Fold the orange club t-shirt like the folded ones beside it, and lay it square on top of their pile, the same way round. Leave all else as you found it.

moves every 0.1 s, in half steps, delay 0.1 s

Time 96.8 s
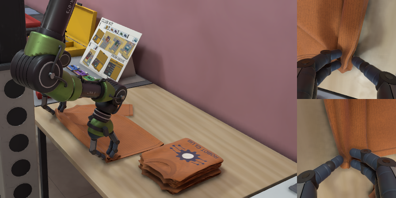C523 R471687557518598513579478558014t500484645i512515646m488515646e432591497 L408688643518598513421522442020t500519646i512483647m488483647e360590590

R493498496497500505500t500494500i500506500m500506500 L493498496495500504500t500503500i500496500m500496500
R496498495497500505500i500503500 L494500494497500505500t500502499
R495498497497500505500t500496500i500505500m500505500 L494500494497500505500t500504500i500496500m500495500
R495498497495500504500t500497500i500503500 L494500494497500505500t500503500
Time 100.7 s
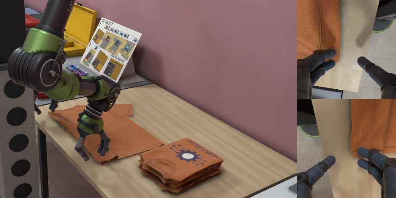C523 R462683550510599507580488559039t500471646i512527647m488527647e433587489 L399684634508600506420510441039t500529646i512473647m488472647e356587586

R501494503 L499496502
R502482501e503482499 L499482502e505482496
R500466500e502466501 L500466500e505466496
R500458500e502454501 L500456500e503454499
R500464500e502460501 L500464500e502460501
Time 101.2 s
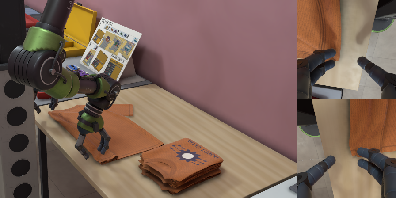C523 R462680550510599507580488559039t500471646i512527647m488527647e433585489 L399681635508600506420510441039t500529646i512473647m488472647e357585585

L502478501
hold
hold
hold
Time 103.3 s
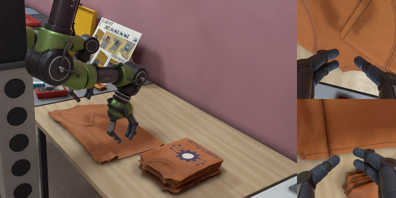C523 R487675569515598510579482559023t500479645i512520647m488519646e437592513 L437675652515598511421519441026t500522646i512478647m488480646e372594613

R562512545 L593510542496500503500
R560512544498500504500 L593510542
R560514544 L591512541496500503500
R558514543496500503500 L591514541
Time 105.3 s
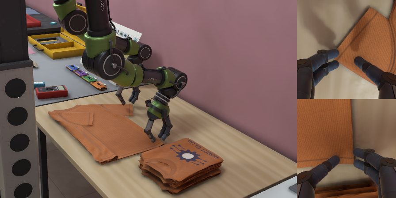C523 R517686591505600504580494560023t500479645i512520647m488519646e469598546 L483685674503600502420504440026t500522646i512478647m488480646e427591645

R496498498
hold
L499498497
R498498499
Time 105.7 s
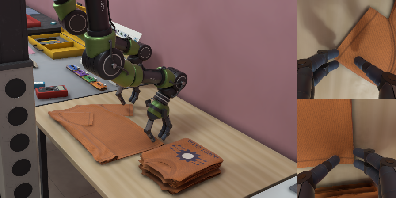C523 R517686591505600504580494560023t500479645i512520647m488519646e468598545 L483685673503600502420504440026t500522646i512478647m488480646e427591645

hold
hold
R498502499 L498502499
R498504499499500502500 L496504498
R496508498 L496508498
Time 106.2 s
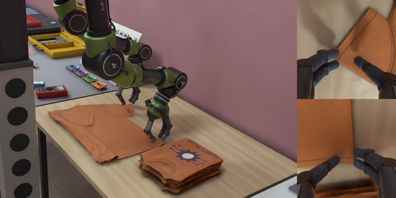C523 R517686591505600504580494560023t500479645i512520647m488519646e468598545 L483686673503600502420504440026t500522646i512478647m488480646e427591645

R498510499496500503500 L496510498499500502500
R497512496496500503500 L498512499
R497512496496500503500 L498512499
R497512496498500504500 L496514498499500502500
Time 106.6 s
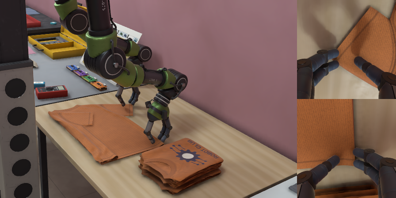C523 R517687591503600502580496560023t500479645i512520647m488519646e470597547 L483687673503600502420503440026t500522646i512478647m488480646e429590646

R497512496498500504500 L496512498
R498512499498500504500 L496512498
R496510498 L498508499
R498506499 L496506498
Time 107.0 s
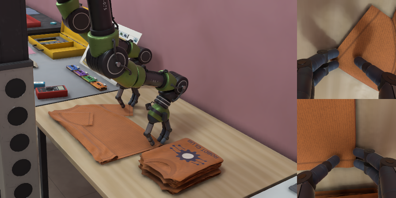C523 R516689591501600501580499560023t500479645i512520647m488519646e471597548 L483690673502600501420502440026t500522645i512478647m488480646e430589647

hold
Li500501500
hold
Ri500499500
Rt500504499i500496499m500497500 Lt500494498i500505498m500504499
Rt500509497i500492497m500494498 Lt500489496i500509497m500508498
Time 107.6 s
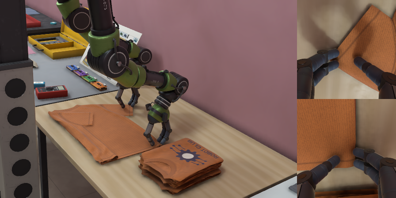C523 R516690591501600500580499560023t500480645i512520647m488519646e472597549 L483690673502600501420502440026t500522645i512479647m488480646e431589647

Rt500512496i500490497m500491498 Lt500486495i500512497m500511497
R498502499t500512496i500490497m500491497 Lt500486495i500511497m500511497
Rm500493498 Li500509497m500509497
R496500498t500504499i500496499m500496499 L495500497t500496499i500505499m500505499
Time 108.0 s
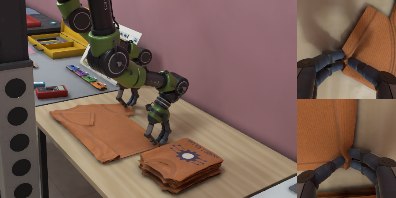C523 R516690591501600500580499560004t500490642i512511644m488512644e472597549 L483690673502600501420502440003t500509641i512489644m488489644e431589647

R495498497t500499501i500499500m500499500 Lt500501502i500501501m500501501
Rt500498502i500500501m500500501 L496500495t500503503i500499502m500498502
R496500495 L496500495t500503503i500498502m500497502
R496500495t500501500i500498500m500499500 L496500495
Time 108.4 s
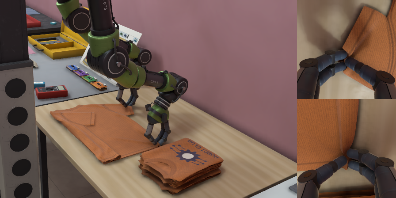C523 R516690590501600500580499560001t500492642i512509644m488510644e471597548 L482690673502600501420503440000t500507641i512492644m488493644e431589647

Rt500505499i500495499m500496499 L493500496t500502501
R495500497t500506498i500494498m500495498 Lt500501501
R495500497t500508496i500492497m500492497 L493502496t500498500i500502500m500502500
Rt500510495i500491496m500491497 L493502496t500495498i500505499m500505499
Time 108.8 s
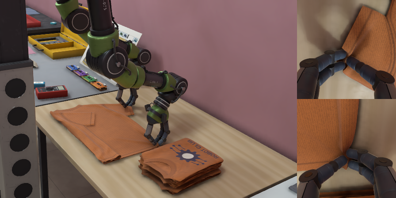C523 R516690590501600500580499560000t500493642i512508645m488509644e471597548 L482690672502600502420503440001t500509643i512491645m488491645e430589646

R495500497t500511495i500490496m500490497 L494502494t500488494i500510496m500510496
Rt500514493i500487494m500488495 L494502494t500485492i500513495m500513495
R495502497t500519489i500483492m500484492
Rt500521487i500481491m500482491 L493502496t500484491i500515493m500511495
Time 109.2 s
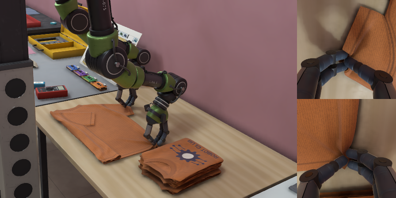C523 R515690590501600500580499560000t500494642i512507645m488508645e471597547 L481690672502600502420503440000t500504641i512493644m488497643e429590646

R496502495t500522486i500480490m500480490 L493502496t500480487i500519490m500514492
Rt500522486 L493502496t500479487i500520490m500515492
R496500495 L493502496
R496500495 L493502496t500480487
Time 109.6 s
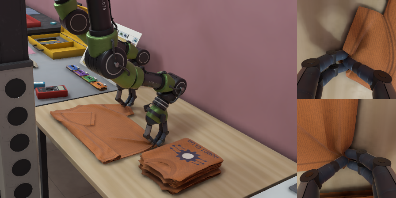C523 R515690589501600500580499560000t500495642i512506644m488507644e470597547 L481690672502600501420503440000t500503641i512494644m488499642e428590645

hold
hold
hold
hold
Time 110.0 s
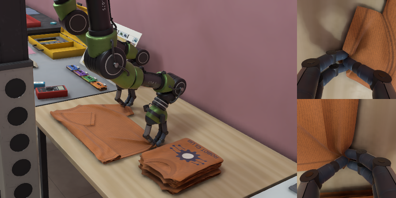C523 R514690589501600500580499560000t500495642i512506644m488507644e470597547 L480690671502600501420503440000t500502641i512494644m488499643e428591645

R498498499 L497494496501502498500
R496496498501500498500 L496486495502502496500
R496492498 L494474494505502496500
R495488497505500496500t500523486 L494462494507500492500i500520490
R495486497505500496500i500481490 L490454492508500490500t500480487m500514492
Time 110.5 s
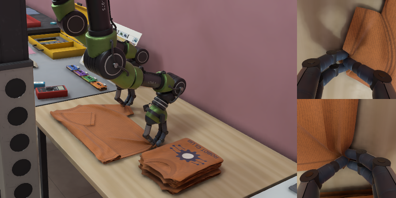C523 R514690589502600501580498560000t500495642i512506644m488507644e469598546 L480689671504600502419504441000t500502641i512494644m488499642e425592643

R495484497505500496500 L487452491508500490500
R495486497503500495500 L483454489508500490500
R493486496503500495500i500480489 L482456488508500490500
R494486494504500493500 L480456487508500490500
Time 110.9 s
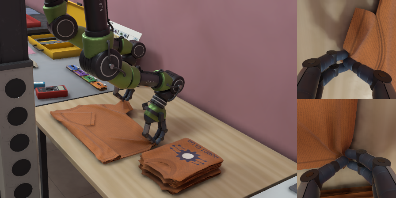C523 R513688588504600503580495560000t500495642i512506644m488507645e466598544 L479682670508599506420511441000t500502641i512494644m488499642e416595638

R494486494 L479458484508500490500
R494488494505500496500 L479464484507500492500
R493490496 L481474485504500493500
L487484491
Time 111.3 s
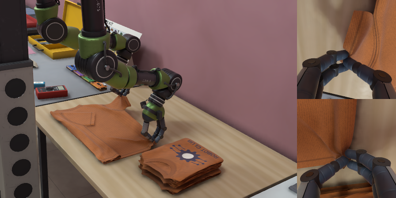C523 R513686588507600505580492559000t500495642i512506644m488507645e463598541 L476675668514599510420517442000t500502641i512494644m488499642e407597633

R496498498501500498500
hold
hold
hold
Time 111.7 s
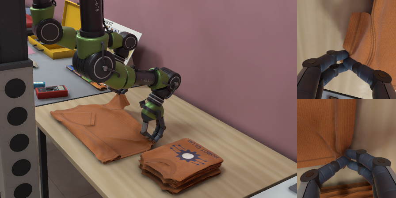C523 R512685588508600506580490559000t500495642i512506644m488507645e462598540 L474673667515598511421519442000t500502641i512495644m488499642e404598632

hold
L498498499
hold
L498496499501500498500
R498496499501500498500 L495494497502500496500
R497494496502500496500 L488486493505500496500
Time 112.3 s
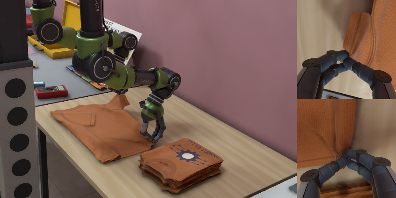C523 R512685588508600506580490559000t500495642i512506644m488507645e462598540 L474673667515598511421519442000t500502641i512495644m488499642e404598632

R494490494503500495500 L478478486508500490500
R491486491507500492500 L469470478511500488500
R488484489508500490500 L460466473514498483500
R486484488509500489500 L453466469514498483500
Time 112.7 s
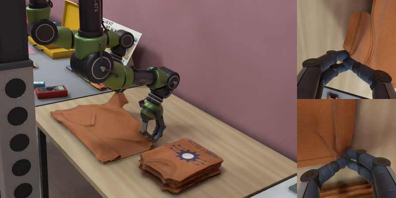C523 R512684587510599507580488559000t500495642i512506644m488507645e460598538 L472670665519597514422524443000t500502641i512495644m488499642e398598629

R484486487509500489500 L449470465511500483500
R483488486509500489500 L446474461509500487500
R483488486509500489500 L443480459509500489500
R483490486509500487500 L441486458508500490500
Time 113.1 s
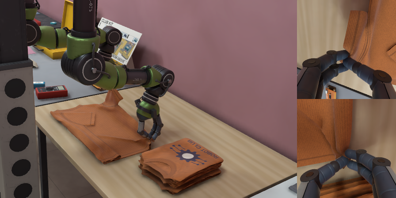C523 R510682585516598512579480558000t500495642i512506644m488507645e455598533 L465665660528594521425535444000t500502641i512495644m488499642e384598622

R481492485509500487500 L439490457505500491500
R478494481509500489500 L442496457504500493500
R480498482509500489500 L442506457
R479500484508500490500 L442514457
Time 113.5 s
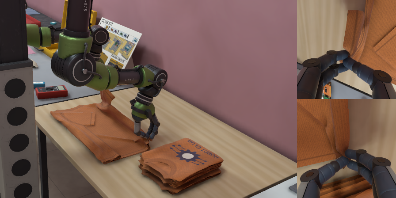C523 R507680583522596517577472557000t500495642i512506644m488507645e449597527 L455663654532591524427541446000t500502640i512495644m488499642e371595617

R479504484507500492500m500480489 L443522459
R481506485507500492500 L446528461
R481506485507500492500 L450534463
R481508485504500493500 L453538465499500502500
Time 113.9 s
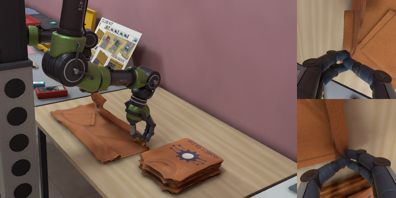C523 R504681581527594520576466556000t500495642i512506644m488507645e444596522 L446666647533591525427542446000t500502640i512495644m488499642e361591615

R482510488503500495500 L457542467
R483512489502500496500 L459544471496500503500
R485512490502500496500 L466544474
R489510491 L472542480
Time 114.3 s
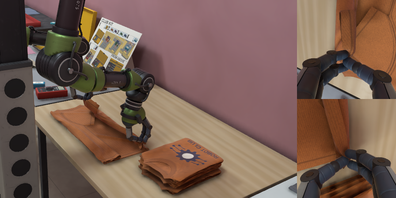C523 R501682579530593522574463555000t500495642i512506644m488507645e441594518 L439673642532591525427541446000t500502640i512495644m488499642e355589616

R490508492 L481532485
R494506494 L487522491
L494512494
hold
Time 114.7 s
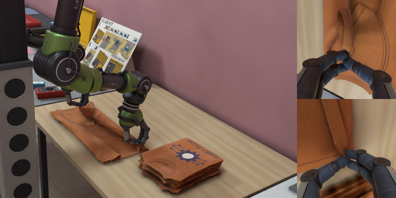C523 R500684578531592523574461555000t500495642i512506644m488507645e440594517 L436679639532592524426540445000t500502640i512495644m488499642e353588617

hold
hold
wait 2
R500502500 L496504498499500502500
R500502500499500502500 L493508496498500504500
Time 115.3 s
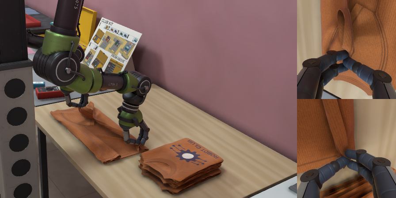C523 R500684577531592523574461555000t500495642i512506644m488507645e440594517 L435679639532592523426540445000t500502640i512495644m488499642e353588617

R501506498498500504500 L488512493497500505500
R501506498497500505500 L486516492497500505500
R501508498497500505500 L482518490496500507500
R500508500497500505500 L482520490496500507500
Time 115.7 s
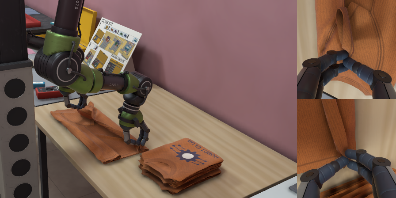C523 R500685577529593522575463555000t500495642i512506644m488507645e440594518 L433681638530593522425537445000t500502640i512495644m488499642e353588617

R498508499496500507500 L482520490493500508500
R498508499493500508500 L484520491493500508500
R498508499493500508500 L487518491493500508500
R500506500t500522486i500481490m500480490 L489514491
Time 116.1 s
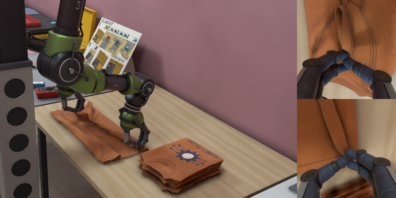C523 R499686577526595520576467556000t500495642i512506644m488507645e442595520 L431685636526595519424532444000t500502640i512494644m488499642e354589617

R498504499497500505500t500516491i500486493m500485493 L491510495497500505500t500486492i500514493m500509495
R498502499498500504500t500502500i500498499m500497499 L493506496t500501501i500502499m500497501
R497500496497500505500t500491504i500507502m500505502 L495502497497500505500t500511505i500493502m500489504
R496500495497500505500t500488504i500510502m500508502 L494500494497500505500t500514505i500490502m500488504
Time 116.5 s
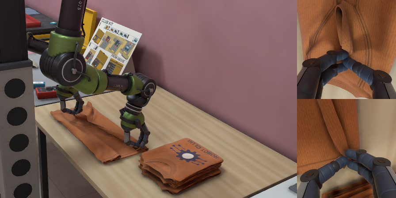C523 R499687577523596518577471557000t500495642i512506645m488508645e443595521 L429686635523596518423529443000t500503641i512494645m488497643e355589617

R494500494496500507500t500487504i500510502m500509502 L494498494494500506500t500515505i500489502m500489503
R494500494494500506500t500493501i500506501m500506501 L494498494494500506500t500508501i500494501
R493500496494500506500i500503500m500504500 L494500494494500506500i500497500m500495500
R492500493494500506500t500498500i500503500m500503500 L494500494496500507500t500502499i500497500m500496500
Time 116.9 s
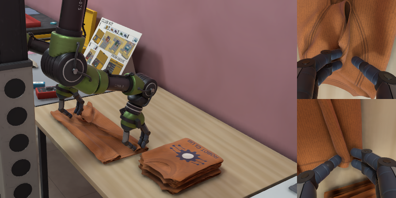C523 R498687576520597515578475558017t500482646i512516647m488516647e444595522 L428686634520597515422525442016t500518646i512484647m488485647e356589617

R491500495496500507500t500498500 L493500496496500507500t500502500
R492500493496500507500t500497500i500504500m500503500 L491500495496500507500t500503500i500496500m500496500
R494498494496500507500 L491500495494500506500i500498500
R494498494494500506500t500497500i500503500m500503500 L492500493494500506500t500503500i500497500m500496500
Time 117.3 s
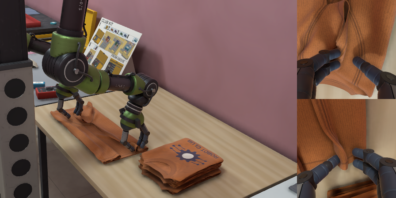C523 R497687575517598513579479558022t500480646i512519647m488519647e445596523 L427686634516598513421521442022t500520645i512481647m488481647e357590617

R494498494494500506500m500503500 L494500494494500506500
R493500496494500506500t500497500i500502500 L494500494496500507500t500502500i500498500
R495500497 L495498497497500505500
R495500497498500504500m500501500 L496498498498500504500t500501500i500499500m500499500
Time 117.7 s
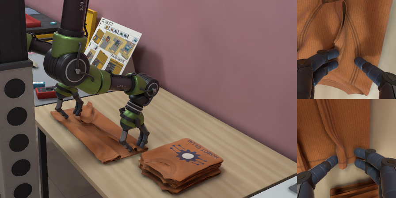C523 R496687574513599510579483559028t500477646i512522647m488522647e445596524 L426686633513599510421516441027t500523645i512478647m488478647e358590617

hold
hold
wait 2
R499500497499500502500 L497500496499500502500
R496500495 L492500493496500503500
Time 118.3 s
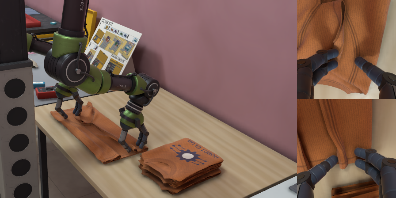C523 R495687574512599510579485559029t500476646i512522647m488522647e446596524 L426686633512599509421515441029t500523645i512478647m488478647e359590617

R490498492496500503500 L488500489494500506500
R487498491495500504500 L483498486492500510500
R483496489495500504500 L481498485491500511500
R483494486494500506500 L479496484491500511500
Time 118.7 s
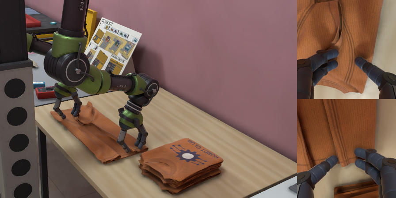C523 R494687573510599508580487559029t500476646i512522647m488522647e445596524 L424686631508599507420511441029t500523645i512478647m488478647e359591617

R483494486 L479496484493500508500
R484492487 L478494486
R483490489 L478494486
R485488490 L480490487
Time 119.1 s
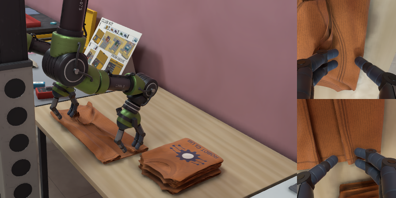C523 R491686571508599506580490559029t500476646i512522647m488522647e444596522 L420686629504600503420505441029t500523645i512478647m488478647e358590617

R485484490501500498500 L484488487501500498500
R487482491505500496500 L485484490503500495500
R489478491508500490500 L487480491508500490500
R490472492509500487500 L487472491509500487500
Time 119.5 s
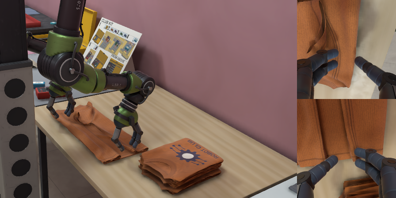C523 R489683569509599507580488559029t500476646i512522647m488522647e442595520 L418684627506600504420507441029t500523645i512478647m488478647e354589617

R490468492510500485500 L487468491510500485500
R492466493510500485500 L490464492509500487500
R494470494509500489500 L494468494509500489500
R496476498507500492500 L497476496
